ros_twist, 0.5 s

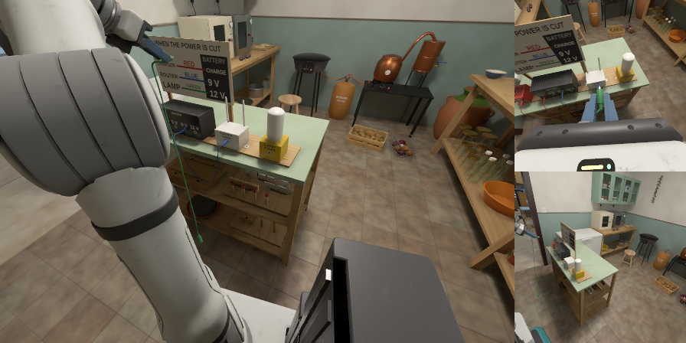R 331 -430 1263, -23 -71 -66, -95 32 -2, 12. Base. Head -75 40. Camera -53 68 1369, 20 -74 -64, -97 -26 0

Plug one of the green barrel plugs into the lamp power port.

twist: {linear: {x: 0.002, y: 0.001, z: 0.000}, angular: {x: 0.00, y: 0.00, z: 0.00}}
gripper: {position: 0.000}
cmd_vel: {linear: {x: 0.087, y: 0.002}, angular: {z: -0.151}}
head: {pan: 0.00, tilt: 0.00}
